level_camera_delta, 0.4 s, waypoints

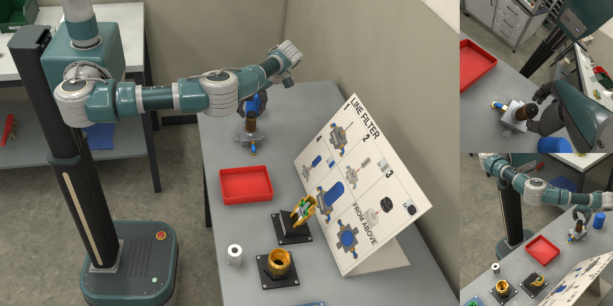R 83 849 1049, 0 100 0, -99 0 -13, 40, tips 15 19 124, 24 74 125, 7 75 125, -10 40 66, -21 39 59. Base. Camera 968, 1 70 71, 100 -1 0

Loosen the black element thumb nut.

R500501498500600500499t500500500m500500500r500500500l500500500 B500500500
